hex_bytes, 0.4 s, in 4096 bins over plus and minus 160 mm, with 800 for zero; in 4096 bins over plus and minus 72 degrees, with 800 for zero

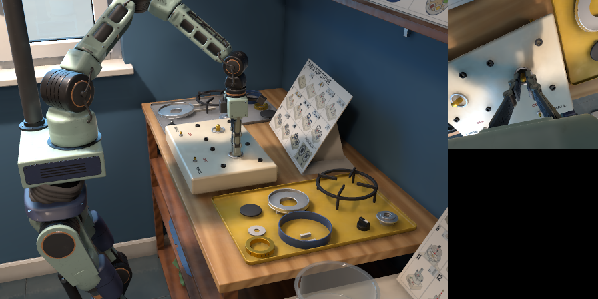R 31 742 1518, 0 100 0, 17 0 -99, 14. Base. Camera 1667, 0 44 90, 100 1 0

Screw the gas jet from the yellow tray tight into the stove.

8067FF7FD802802805D2F800800800
